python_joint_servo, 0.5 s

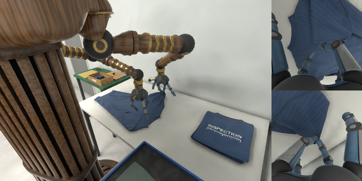R joints 54 85 -119 87 76 -57 67, 725 -422 65, 13 -7 -99, 89 -44 14, 0, tips 0 -8 181, 115 0 177, 0 11 180, -127 0 173. L joints -14 73 -105 89 73 -75 54, 400 -295 73, 0 0 -100, -58 81 0, 30, tips 0 25 179, 146 0 158, 0 -25 179, -146 0 157. Torso joints 440. Base. Camera -422 -579 694, 83 31 -47, 31 -95 -8
right.servo_j([0.940, 1.477, -2.085, 1.523, 1.330, -0.995, 1.176])
right.gripper.move(0.000)
right.move_thumb(0.000, -0.008, 0.181)
right.move_index(0.115, 0.000, 0.177)
right.move_middle(0.000, 0.011, 0.180)
right.move_ring(-0.127, 0.000, 0.173)
left.servo_j([-0.252, 1.276, -1.840, 1.556, 1.267, -1.306, 0.938])
left.gripper.move(0.030)
left.move_thumb(0.000, 0.025, 0.179)
left.move_index(0.146, 0.000, 0.158)
left.move_middle(0.000, -0.025, 0.179)
left.move_ring(-0.146, 0.000, 0.157)
torso.move(0.440)
base.move(0.000, 0.000, 0.000)

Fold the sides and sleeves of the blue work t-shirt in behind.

right.move_thumb(0.000, 0.019, 0.162)
right.move_index(0.116, 0.000, 0.177)
right.move_middle(0.000, -0.026, 0.153)
right.move_ring(-0.130, 0.000, 0.170)
left.servo_j([-0.253, 1.263, -1.842, 1.542, 1.257, -1.300, 0.956])
left.move_thumb(0.000, 0.024, 0.179)
